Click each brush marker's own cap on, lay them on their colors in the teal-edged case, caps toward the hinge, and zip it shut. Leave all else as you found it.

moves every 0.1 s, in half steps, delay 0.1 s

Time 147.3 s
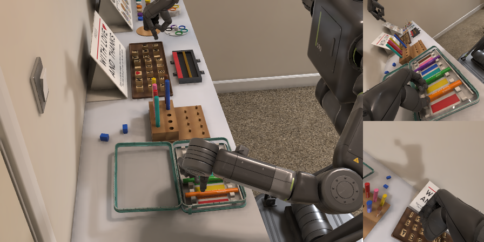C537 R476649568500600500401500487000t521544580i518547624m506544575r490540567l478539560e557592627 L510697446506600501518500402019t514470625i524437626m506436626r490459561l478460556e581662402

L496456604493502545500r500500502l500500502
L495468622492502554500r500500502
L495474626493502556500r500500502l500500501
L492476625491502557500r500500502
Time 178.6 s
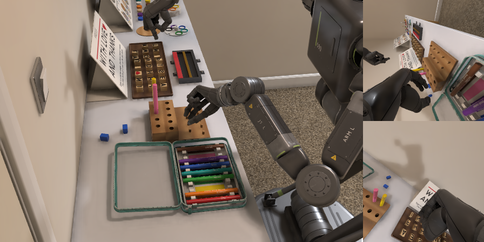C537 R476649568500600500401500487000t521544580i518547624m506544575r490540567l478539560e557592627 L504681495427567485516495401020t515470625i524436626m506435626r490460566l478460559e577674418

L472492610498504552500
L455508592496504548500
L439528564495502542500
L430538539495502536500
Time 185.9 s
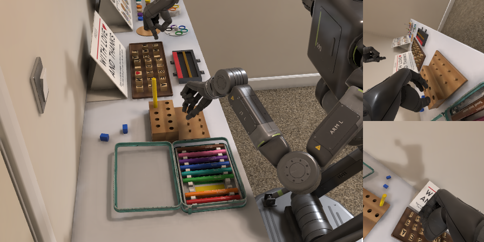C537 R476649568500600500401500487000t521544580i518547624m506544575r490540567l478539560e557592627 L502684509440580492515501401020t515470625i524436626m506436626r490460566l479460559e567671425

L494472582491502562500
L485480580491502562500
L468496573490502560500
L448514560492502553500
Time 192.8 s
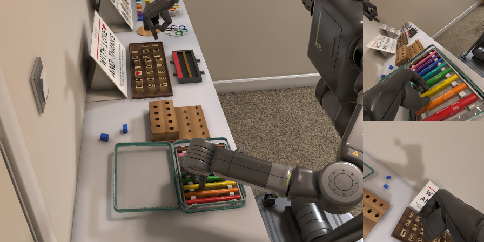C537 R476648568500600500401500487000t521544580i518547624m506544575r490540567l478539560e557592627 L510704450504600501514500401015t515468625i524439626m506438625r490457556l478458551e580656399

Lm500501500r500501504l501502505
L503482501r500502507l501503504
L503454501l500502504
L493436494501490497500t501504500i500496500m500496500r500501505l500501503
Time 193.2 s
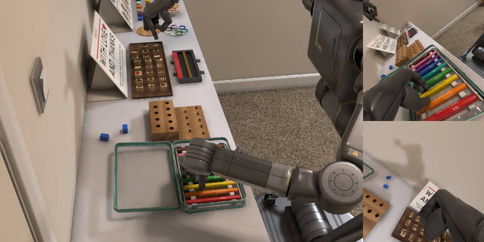C537 R476649568500600500401500487000t521544580i518547624m506544575r490540567l478539560e557592627 L510703450504600501514500401017t514469625i524437626m506437625r490459561l479460556e580655399

L478438486504472489500t501510500i500490500m500490500r500500502
L466452479508458483500t500513499i500487500m500486500r500500502l500500502
L462470476510450480500m500490500
L464486475510446478500e493488499
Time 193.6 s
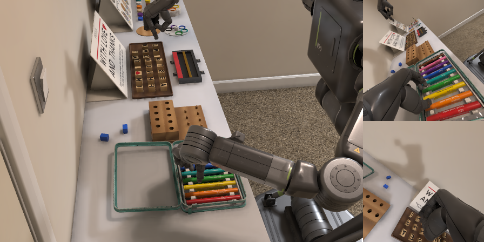C537 R476648568500600500401500487000t521544580i518547624m506544575r490540567l478539560e557592627 L506691448510599504531501405035t515478625i524428626m506428625r490460566l478461559e578652397

L464492475508444479500
L466494474508444479500
L469496477509446481500
L469496477509446481500
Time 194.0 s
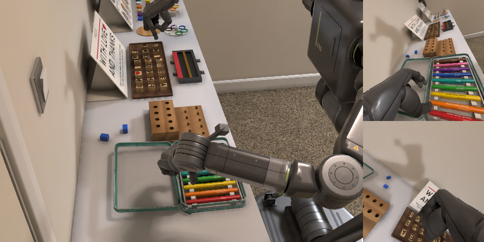C537 R476648568500600500401500487000t521544580i518547624m506544575r490540567l478539560e557592627 L499690443521596517565499424045t515483624i524424626m506423625r490460566l478461560e577650397

L469494477509444481500
L470494479509444481500
L473494480508446479500
L473496480510446478500
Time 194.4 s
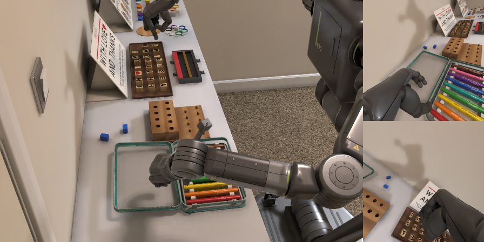C537 R476649568500600500401500487000t521544580i518547624m506544575r490540567l478539560e557592627 L492689439525591532588492454045t515483624i524424626m506423625r490460566l478461560e577649397

L473496480510446480500
L475496481509446481500
L475496479508444479500e494488496
L475496479508444479500
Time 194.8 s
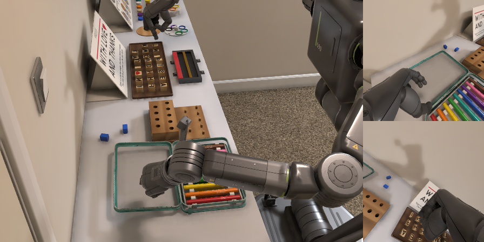C537 R476649568500600500401500487000t521544580i518547624m506544575r490540567l478539560e557592627 L486688436523585548597479489045t515483624i524424626m506423625r490460566l478461560e576649397

L474494477508444479500
L473494480509446481500
L473494480509446481500
L473494480510446478500
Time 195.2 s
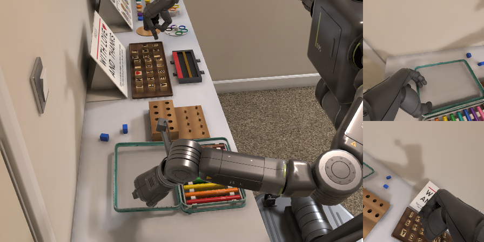C537 R476648568500600500401500487000t521544580i518547624m506544575r490540567l478539560e557592627 L480687432514578560590464525045t515483624i524424626m506423625r490460566l478461560e574646398

L470494479510444478500
L467496478508444479500
L464498475508444479500
L466510479508456483500
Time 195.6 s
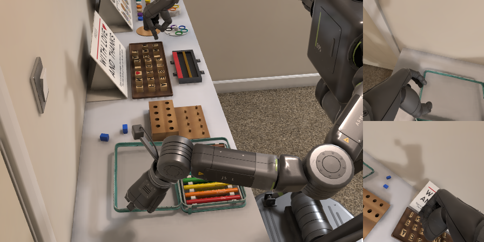C537 R476648568500600500401500487000t521544580i518547624m506544575r490540567l478539560e557592627 L473687427501573568568449553045t515483624i524424626m506423625r490460566l478461560e569645401

L469530486504472489500
L479534492500486496500
L490518498
hold
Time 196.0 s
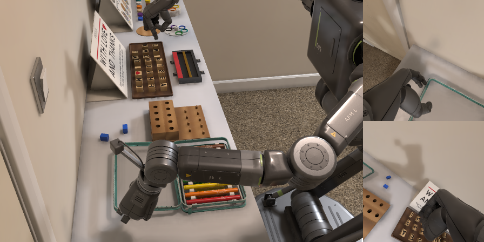C537 R476649568500600500401500487000t521544580i518547624m506544575r490540567l478539560e557592627 L466691424491571570550442565045t515483624i524424626m506423625r490460566l478461560e563645407

hold
hold
L502520499
L501540502
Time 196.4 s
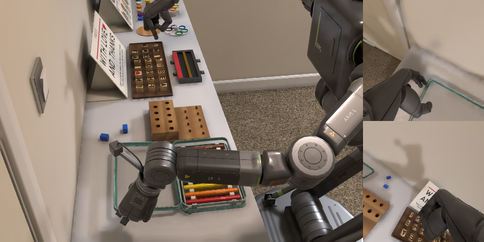C537 R476648568500600500401500487000t521544580i518547624m506544575r490540567l478539560e557592627 L466692424491571570550442565045t515483624i524424626m506423625r490460566l478461560e563645407

L501548506502502499500
L501540513
L499522522e496506511
L498502529499500503500e499500503
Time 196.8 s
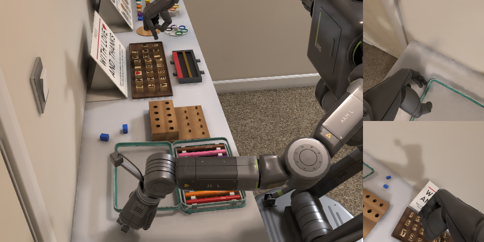C537 R476649568500600500401500487000t521544580i518547624m506544575r490540567l478539560e557592627 L466701425492570570550442564045t515483624i524424626m506423625r490460566l478461560e562648409

L501474526499506507500
L509454514497512512500
L518430505497522521500
L529418502497530530500
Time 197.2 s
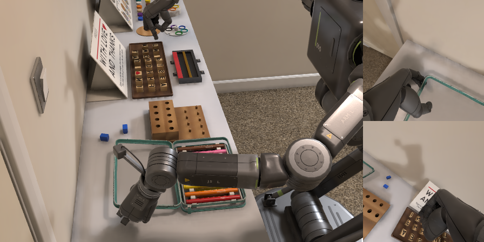C537 R476649568500600500401500487000t521544580i518547624m506544575r490540567l478539560e557592627 L466698430491571570555445563045t515483624i524423626m506423625r490460566l478461560e564648407

L547412500497538537500
L561412502497542541500
L574420503496544544500
L583430503494544545500
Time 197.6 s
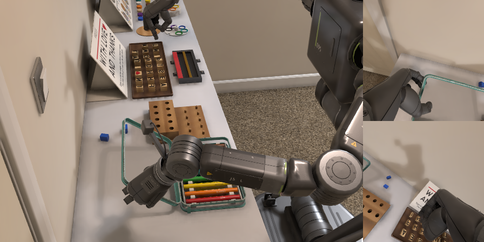C537 R476648567500600500401500487000t521544580i518547624m506544575r490540567l478539560e557592627 L474681430491571570580463547045t515483624i524423626m506423625r490460566l478461560e577646396

L590446504494542543500e601478446
R504500498 L591462506496538544500e604472453
R516508482499500503500 L587480508497536546500
R527518463498500505500 L579494509496534548500
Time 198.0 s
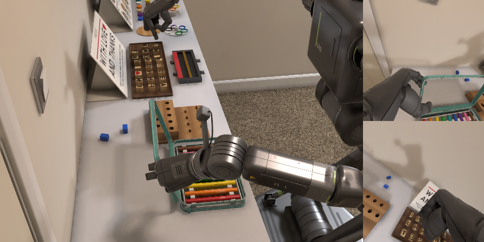C537 R476649567500600500401500487000t521544580i518547624m506544575r490540567l478539560e557592627 L489670430490571569596489525045t515483624i524423626m506423625r490460566l478461560e597642385

R533522453496500506500 L569508512496532548500
R532522454496500506500 L561520513496528548500
R529520458496500506500 L561530513495526546500
R528520460 L566540513494524543500e566558518
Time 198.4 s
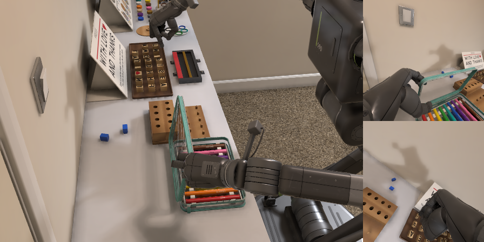C537 R482653559496600498401496487000t521544580i518547624m506544575r490540567l478539560e555593626 L506670433481569570596527500045t515483624i524423626m506423625r490460566l478461560e614640381

R529520462497500504500e490498487 L569548512493524541500e566580533
R532520456496500506500 L571560511491526542500e564602552
R535522453496498506500 L567572511489528543500e553608566
R536526450496498506500 L551576509490526536500e528588560
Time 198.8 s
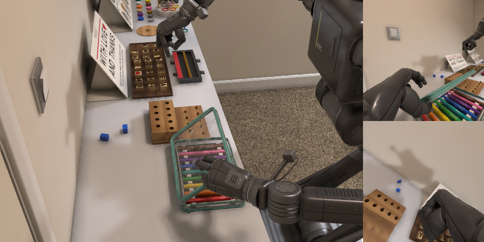C537 R487657550493600496401492488000t521544580i518547624m506544575r490540567l478539560e553593623 L519680435473566570582554482045t515483624i524423626m506423625r490460566l478461560e627655387

R534526451496500506500 L532568507490522527500e508562545
R534528451496500506500 L519552502492518517500
R532526450496500506500 L511534495493514510500t501500501
R533524449496500506500 L507520486495508504500
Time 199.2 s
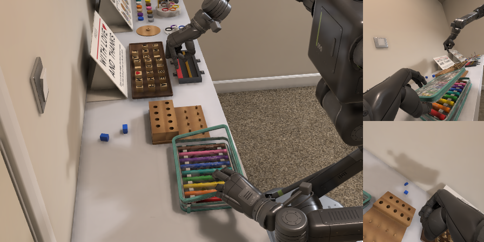C537 R494663539488599494402487487000t521544580i518547624m506544575r490540567l478539560e548595618 L527693436470564570566567466045t515483624i524423626m506423625r490460566l478461560e631669397

R536526450496500506500 L503512483
R536526450496500506500 L501510484
R534526451496500506500 L502512486
R534526451496500506500 L503510483t499503500
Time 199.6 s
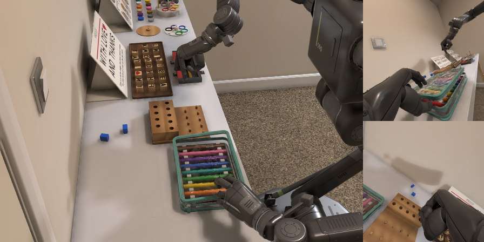C537 R501668529484598491402483488000t521544580i518547624m506544575r490540567l478539560e542598611 L528697433471565570563568463043t516481625i524423626m506423625r490460566l478461560e630670397

R534526451496500506500 L503504479t499501500
R533524452496500506500 L502500486
R529520458e477516447 L502498495
R519512475499498503500e487510468
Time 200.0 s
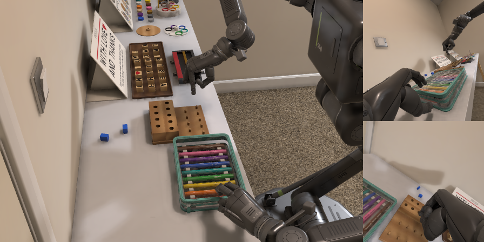C537 R508673518479597489403478488000t521544580i518547624m506544575r490540567l478539560e536603600 L529698429471565570563568463046t515484625i524423626m506423625r490460566l478461560e629670398

Re496502486
R502500504498500501500
hold
hold
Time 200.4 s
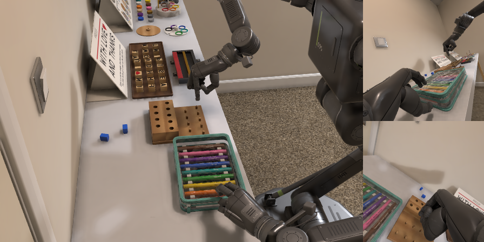C537 R510675514478597488404477488000t521544580i518547624m506544575r490540567l478539560e534604596 L529698429471565570563568463045t515484625i524423626m506423625r490460566l478461560e629670398

hold
hold
R500500504
hold
hold
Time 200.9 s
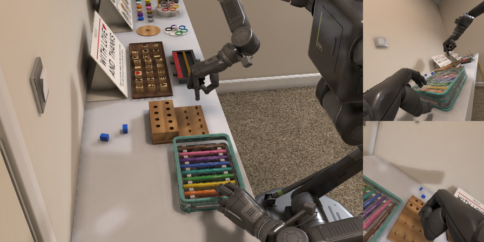C537 R510675515478597488404477488000t521544580i518547624m506544575r490540567l478539560e534604596 L529698429471565570563568463045t515484625i524423626m506423625r490460566l478461560e629670398

hold
R503510474 L499472503
R507520444 L492450502498502501500
R511532415500502500500 L464448499489508501500
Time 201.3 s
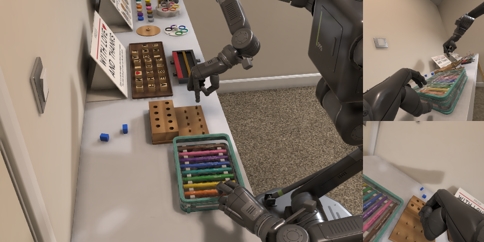C537 R510677511478597488404477488000t521544580i518547624m506544575r490540567l478539560e534605595 L529695429471565570563568462045t515484625i524423626m506423625r490460566l478461560e630669397

R514538403 L432464496482514500500e418474470
R515542396 L408482497475520498500
R512538399499502498500 L402496498472522498500
R511530415 L400500498471522498500
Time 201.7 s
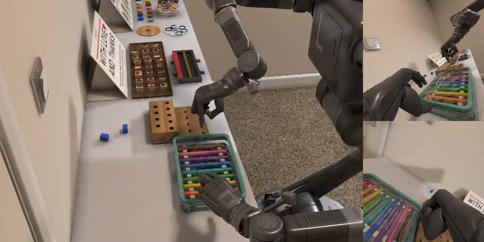C537 R513685491478597488403477489000t521544580i518547624m506544575r490540567l478539560e529613574 L515690428480574564558561447045t515483625i524423626m506423625r490460566l478461560e615665392

R512524437 L404502498471520500500
R509512467 L419500501476518500500
R504502489 L436500501480514500500
L465498501487508501500
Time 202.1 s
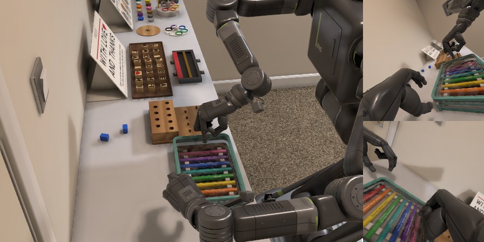C537 R514689480479597489403478490000t521544580i518547624m506544575r490540567l478539560e530619559 L498692427488584553551551431045t515483625i524423626m506423625r490460566l478461560e589662398

L487496501
L501496502
hold
R503498501
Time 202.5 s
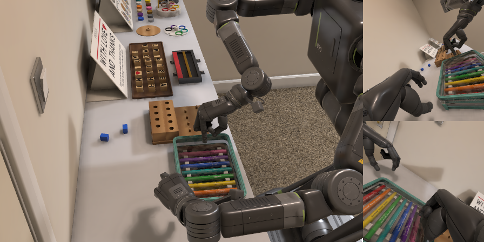C537 R514689480479597488403478490000t521544580i518547624m506544575r490540567l478539560e530619559 L493692427489587549548548426045t515483625i524423626m506423625r490460566l478461560e582660400

hold
hold
L502496504
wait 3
Lt504498500i500496500m500499500
Lt529483498i501478498m500487502r500501505l501500501
Lt549461485i502456489m500461500r498493532l500500516
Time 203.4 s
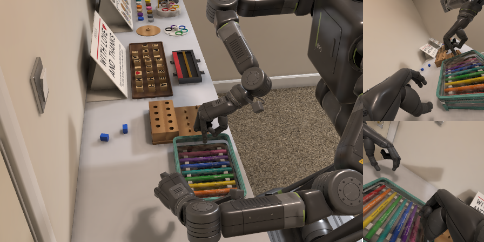C537 R514689480479597488403478490000t521544580i518547624m506544575r490540567l478539560e530619559 L493692427489587549548548426045t515483625i524423626m506423625r490460566l478461560e582660400

Lt547443468i502448478m499441488r493453553l493478540
Lt518436456i501462478m498444476r490408532l483435535
Lt490449463i501479484m498466478r494411500l479424509
Lt485472480i501490490m499485488r500449481l488446488
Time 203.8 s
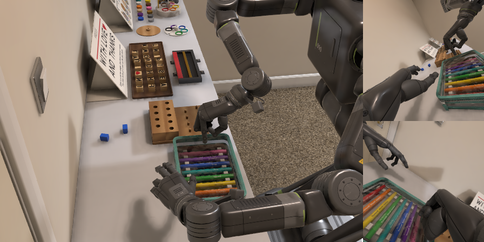C537 R514689480479597488403478490000t521544580i518547624m506544575r490540567l478539560e530619559 L493692427489587549548548426046t573425595i526367607m506362616r483412622l472436602e582660400

Lt493492494i499499499m499497497l497482490
Lt498507507i493521518m499519514r501505504l500497497
Lt493522513i490556530m499572519r503548517l503520511
Lt482535512i493580522m501599485r506588495l510556509
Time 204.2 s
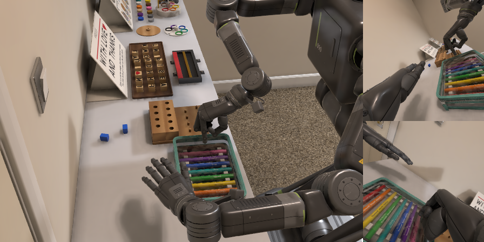C537 R514689480479597488403478490000t521544580i518547624m506544575r490540567l478539560e530619559 L493692427489587549548548426026t559400577i524364605m504354609r483363605l459384592e582660400

Lt471543500i498565507m503578455r506581460l516573479
Lt474535493i500535498m502533456r504543447l513552458
Lt481523493i500512498l509518466
Lt492507496m500501494l503502487
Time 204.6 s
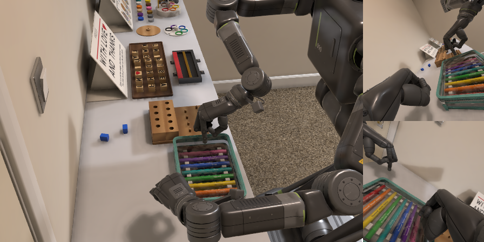C537 R514689480479597488403478490000t521544580i518547624m506544575r490540567l478539560e530619559 L493692427489587549548548426000t531445585i517445626m506455581r489459578l475460576e582660400

Lt496502498i500502500m500500497l501500495
R501508502 L504508503t498502499i500504499
R503526501 L504526503l500499497
R503538501 L504542503
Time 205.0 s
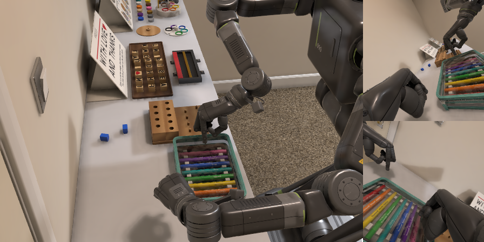C537 R514690480479597488403478490000t521544580i518547624m506544575r490540567l478539560e530619559 L493692427489587549548548426000t522454580i517449625m506456574r490460566l478462561e582660400

R503538501e504534494 L504546503i500501500
R501532502e504536498 L504546503
R502528504e504536500 L504542505
R502522504e503530501 L504534505
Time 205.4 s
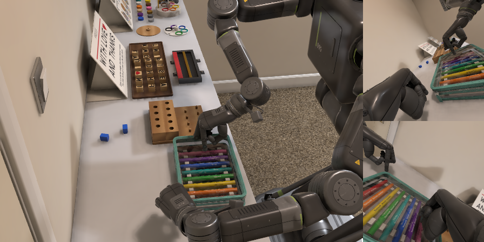C537 R515698479479597488403478490000t521544580i518547624m506544575r490540567l478539560e530625558 L494702427489586549548548427000t521456580i517452624m506456574r490460566l478461560e581663403

R504520503500500500500i499502501
hold
Ri499502501
hold
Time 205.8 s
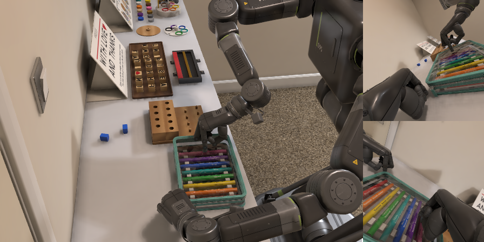C537 R514698479477596487404476490000t521544580i517546624m506544575r490540567l478539560e530628559 L494706428489586549548548426000t521456580i517453624m506456574r490460566l478461560e580665405

Ri499503501
Ri499503501
L497500499
Ri499504501
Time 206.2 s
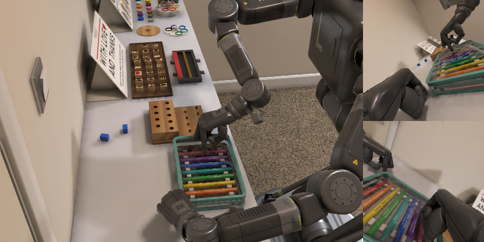C537 R514698479477596487404476490000t521544580i517546624m506544575r490540567l478539560e530628559 L494706428489587549548548426000t521456580i517453624m506456574r490460566l478461560e580664405

hold
hold
hold
Ri499505502 L510498502
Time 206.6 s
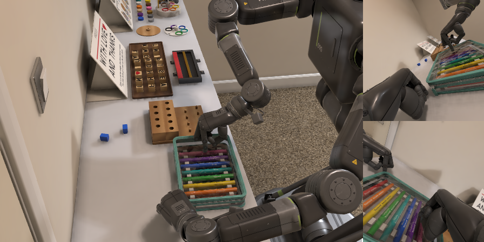C537 R514698479477596487404476490000t521544580i518546624m506544575r490540567l478539560e530628559 L494706427489587549548548426000t521456580i517453624m506456574r490460566l478461560e580664405

L522498501499502498500
L530498497
Ri499505502 L530498499500504500500
L534500497499510503500e525496484
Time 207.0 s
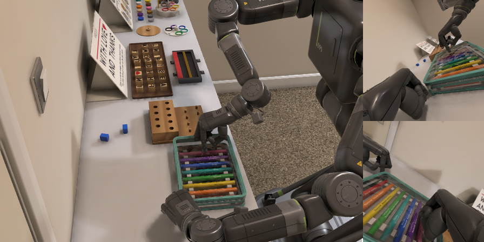C537 R515698479477596487404476490000t521544580i517547624m506544575r490540567l478539560e530628559 L498706427490587549548547426000t521456580i517453624m506456574r490460566l478461560e584665403

L537500498499514503500
Ri499505502 L542498500496518502500
Ri499506502 L547498502496520502500
L554498503496518502500
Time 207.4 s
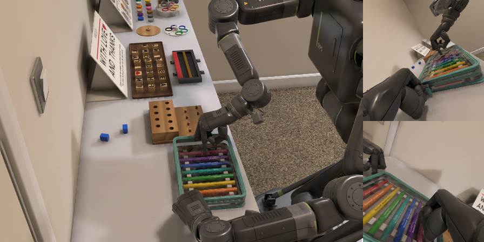C537 R515698479477596487404476490000t521544580i517547624m506544575r490540567l478539560e530628559 L506706426493587548540547421000t521456580i517452624m506456574r490460566l478461560e589665400

L562498506496516500500
L568498508496516500500
L566498509496516500500i500499500
R500520504 L566498509496516500500
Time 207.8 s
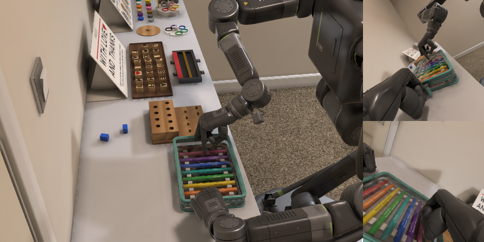C537 R515698479477596487404476490000t521544580i517548624m506544575r490540567l478539560e530628559 L518706427497589546530544416000t521456580i517452624m506456574r490460566l478461560e597664396

L563498508496516500500e546480476
L562498509496514500500i500497501
L557498509496512500500
L548496513498508501500i499497501
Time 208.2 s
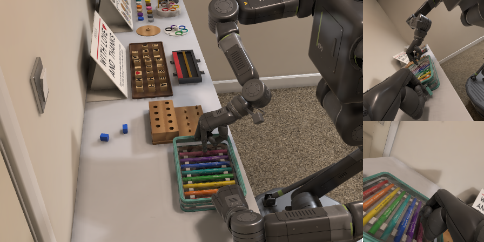C537 R515698479477596487404476490000t521544580i517548625m506544575r490540567l478539560e530628559 L532706428501590543521542411000t521456580i518453624m506456574r490460566l478461560e607660391

L539496517
L531496523
L523496529
L514496535
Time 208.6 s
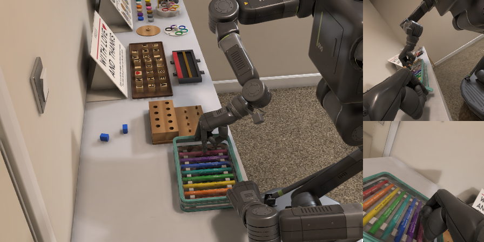C537 R515698479477596487404475490000t521544580i517548625m506544575r490540567l478539560e530628559 L541705431502591542517541410000t521456580i517452625m506456574r490460566l478461560e615657388

L507498539
L501498548497500499500
Ri499504501 L495498560
L491498570495500498500e487510506
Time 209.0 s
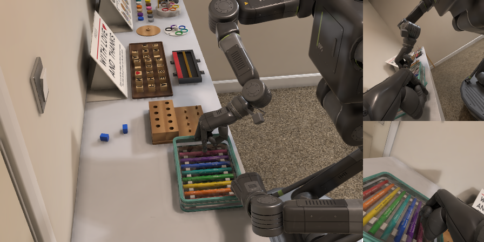C537 R515698479477596487404475490000t521544580i517549625m506544575r490540567l478539560e530628559 L543705439502591541517540410000t521456580i517452625m506456574r490460566l478461560e617657388

L488498574493500499500e481512507
Ri499505501 L488498574493500499500e480514509
L488498574496500500500
Ri499506502 L489496571496500500500
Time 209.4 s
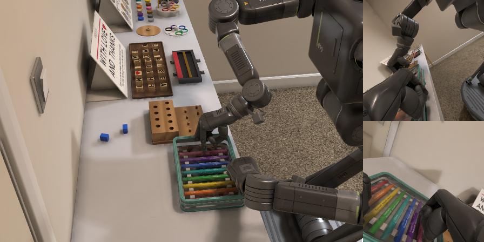C537 R515698479477596487404475490000t521544580i517549625m506544575r490540567l478539560e530628559 L542705453503593537517536408000t521456580i517452625m506456574r490460566l478461560e613660390

Ri499502501 L492498563494498501500
L495498540496498500500
Ri499503501 L497498517
L497500504
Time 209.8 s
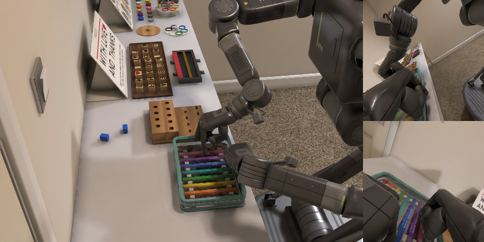C537 R515698479477596487404475490000t521544580i517549625m506544575r490540567l478539560e530628559 L541704465503594534518533407000t521456580i517452625m506456574r490460566l478461560e609664393

Ri499502501
hold
hold
Ri500501500
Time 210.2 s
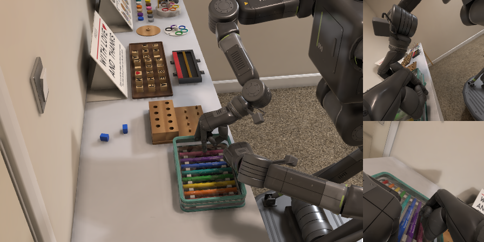C537 R515698479477596487404475490000t521544580i517548625m506544575r490540567l478539560e530628559 L541704465503594534518533407000t521456580i517452625m506456574r490460566l478461560e609664393

L496500502
Ri499503501 L496502502
Ri499505501
Ri499504501
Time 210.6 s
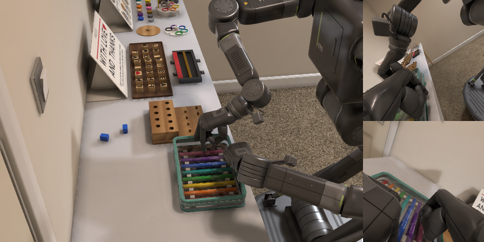C537 R515698479477596487404475490000t521544580i517548624m506544575r490540567l478539560e530628559 L541704465503594534518533407000t521456580i517452625m506456574r490460566l478461560e609664393

hold
Ri499506502
Ri500499500
R500514504i500498499 L498496496
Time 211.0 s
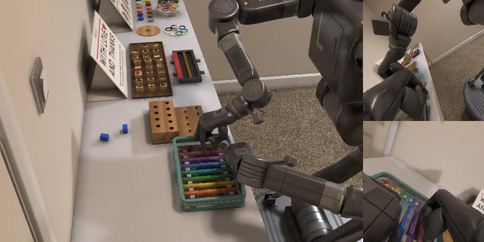C537 R515698479477596487404475490000t521544580i517549624m506544575r490540567l478539560e530628559 L541705465503594534518533407000t521456580i517452625m506456574r490460566l478461560e609664393

R500492504i500497499 L502490477
R503468507i500501500 L506476455i500499500
R512448507501500497500i500497499 L510452442i500501500
R531450510502500495500i500499500 L502436437i500501500
